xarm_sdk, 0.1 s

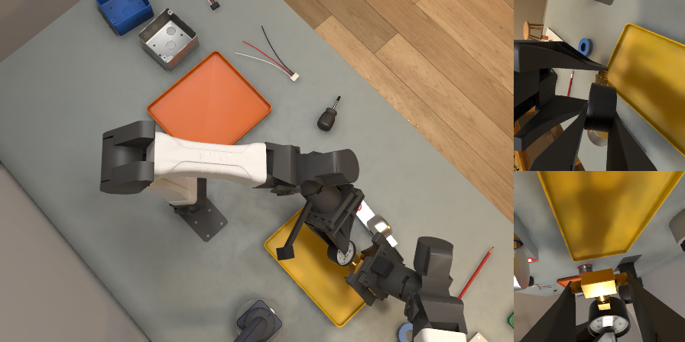R 217 -52 904, -19 72 -67, -98 -21 5, 59. L 209 6 949, 9 -75 -66, -18 64 -75, 27. Camera 40 53 1970, 15 16 -98, 74 -68 0
right.set_servo_cartesian([217.1, -51.7, 903.9, 175.3, 47.8, -81.3])
right.set_gripper_position(672)
left.set_servo_cartesian([209.1, 6.0, 949.2, -131.2, -4.4, -169.5])
left.set_gripper_position(301)

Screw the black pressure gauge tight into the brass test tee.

right.set_servo_cartesian([217.1, -51.7, 903.9, 174.9, 47.6, -82.0])
right.set_gripper_position(559)
left.set_servo_cartesian([209.1, 5.8, 948.9, -132.5, 12.7, -185.0])
left.set_gripper_position(188)
